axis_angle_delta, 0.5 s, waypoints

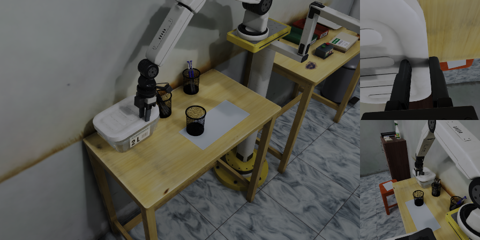R 696 -7 891, 23 6 -97, -5 100 5, 21. Camera 1168 725 1671, -48 -55 -68, -75 67 -1

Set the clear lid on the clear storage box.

position: -0.1 0.0 -0.7; rotation: 0.10 0.83 0.55 0.8; gripper: 0.0
